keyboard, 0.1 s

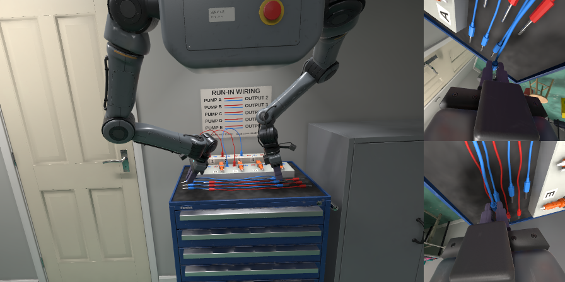R 291 403 924, 26 96 7, 9 -10 99, 13. L -121 396 924, -44 86 25, 23 38 -90, 13. Base. Camera 463, -1 23 97, 100 5 0

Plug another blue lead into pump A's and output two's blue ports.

R> a1 r6 w10 i2 e2 j4 x13 L> d1 r6 w8 i6 q4 l3 x13
